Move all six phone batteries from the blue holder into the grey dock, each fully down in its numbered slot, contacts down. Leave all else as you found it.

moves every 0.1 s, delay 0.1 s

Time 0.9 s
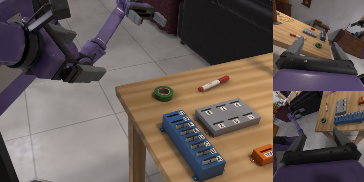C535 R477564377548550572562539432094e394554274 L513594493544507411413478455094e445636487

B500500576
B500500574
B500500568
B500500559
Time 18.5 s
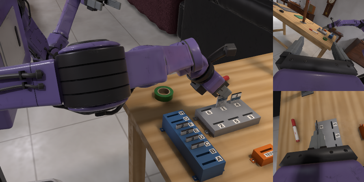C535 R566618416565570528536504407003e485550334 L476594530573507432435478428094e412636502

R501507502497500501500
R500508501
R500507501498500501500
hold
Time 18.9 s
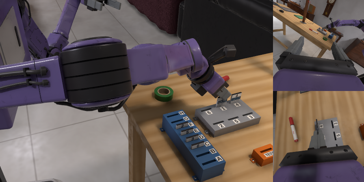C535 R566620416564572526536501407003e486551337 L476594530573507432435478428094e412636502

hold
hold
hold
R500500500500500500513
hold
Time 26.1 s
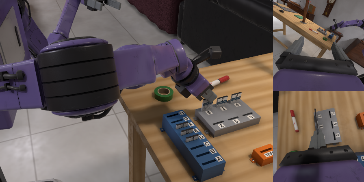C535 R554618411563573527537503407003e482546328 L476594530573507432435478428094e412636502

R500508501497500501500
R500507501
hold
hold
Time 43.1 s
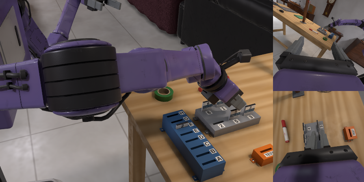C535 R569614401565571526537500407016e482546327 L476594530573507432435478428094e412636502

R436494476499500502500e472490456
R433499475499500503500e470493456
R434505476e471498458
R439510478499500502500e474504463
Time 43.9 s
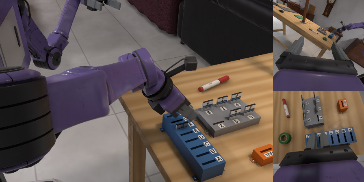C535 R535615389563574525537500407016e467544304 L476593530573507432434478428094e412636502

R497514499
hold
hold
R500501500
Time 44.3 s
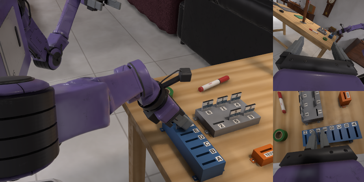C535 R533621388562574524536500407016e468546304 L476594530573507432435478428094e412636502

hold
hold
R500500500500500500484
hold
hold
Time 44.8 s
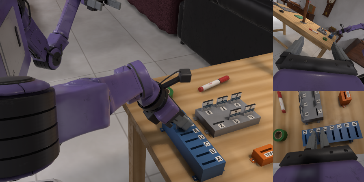C535 R533621388562574524536500407008e468546304 L476594530573507432435478428094e412636502

hold
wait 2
R500494500
R500486500
R500473500
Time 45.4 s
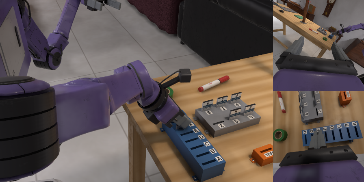C535 R533621388562574524536500407003e468546304 L476594530573507432435478428094e412636502

R501462500e489487495
R505457502e490486497
R512458504501500500500
R528468510502500499500
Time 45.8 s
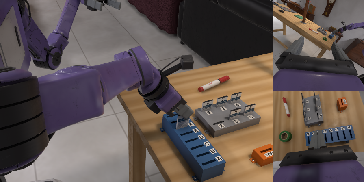C535 R533611388562574524536500407003e465542303 L476594530573507432435478428094e412636502

R542479515503500499500
R554490518504500498500
R557498520505500498500e525505529
R552509517505500498500
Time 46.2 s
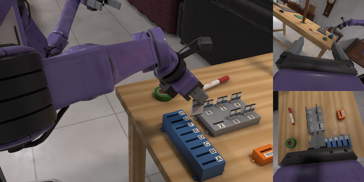C535 R544603392563574526536502407003e468539309 L476594530573507432435478428094e412636502

R542519514504500498500
R527526509
R514528505502500499500
R506524502
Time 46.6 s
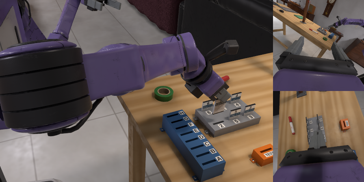C535 R558607397564571529536505407003e475542317 L476594530573507432435478428094e412636502

R501518500
R500510499
hold
R500502500
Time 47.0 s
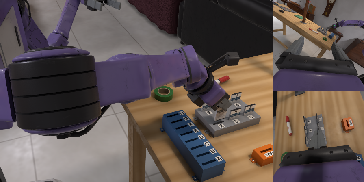C535 R560613397564571530536506407003e477545318 L476594530573507432435478428094e412636502

R500501500
hold
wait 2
R500502500
R500504500
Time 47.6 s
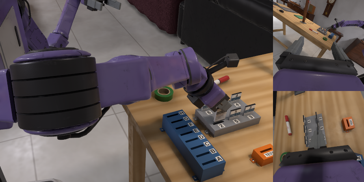C535 R560614397564571530536506407003e477545318 L476594530573507432435478428094e412636502

R500506500
R499505498
R499504497
R499504498499500500500
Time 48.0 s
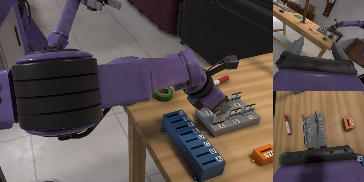C535 R560615397564571530536506407003e477546318 L476594530573507432435478428094e412636502

R500505499497500500500e502503502
R500507501496500501500
R501508502495500502500
R501507502495500502500
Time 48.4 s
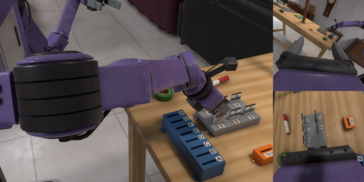C535 R560617397564571529537505407003e478546318 L476594530573507432435478428094e412636502

R501507502496500501500
R500507502497500501500
R500508501497500501500
R500507501
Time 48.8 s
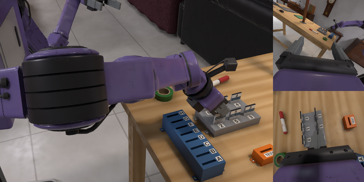C535 R560619398563574526537501407003e479546321 L476594530573507432435478428094e412636502

hold
hold
hold
R500500500500500500513
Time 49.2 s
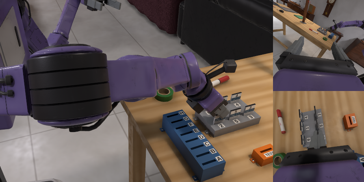C535 R560621398562574524537500407003e480546322 L476594530573507432435478428094e412636502

hold
hold
R500500500
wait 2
R500492500
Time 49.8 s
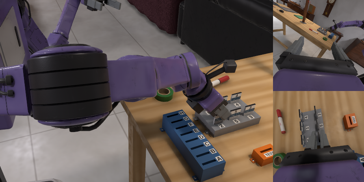C535 R560621398562574524537500407016e480546323 L476594530573507432435478428094e412636502

R499482499
R494466494
R486455488e482483479
R474454478e473484465
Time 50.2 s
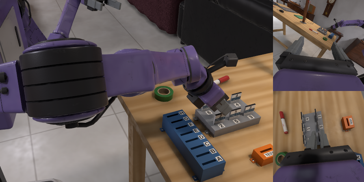C535 R559615397562574524536500407016e479544322 L476594530573507432435478428094e412636502

R464460469
R460468466
R462476468
R470483475
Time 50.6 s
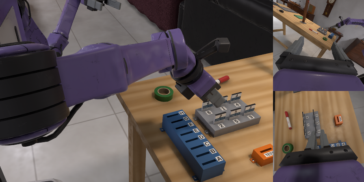C535 R549602388563574524536500407016e469540310 L476594530573507432434478428094e412636502

R479489483
R488494490
hold
hold
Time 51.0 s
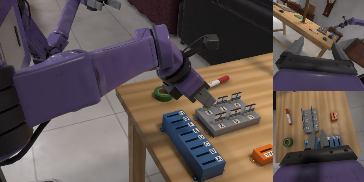C535 R542599383562574524537500407016e462540302 L476594530573507432435478428094e412636502

hold
hold
hold
hold
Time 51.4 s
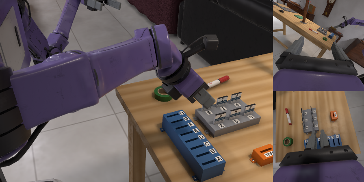C535 R542599383562574524537500407016e461540301 L476594530573507432435478428094e412636502

hold
hold
hold
hold
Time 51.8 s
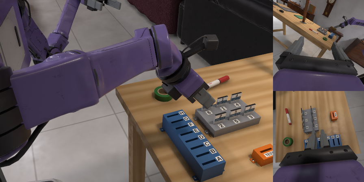C535 R542599382562575524536500407016e461540301 L476594530573507432435478428094e412636502

done
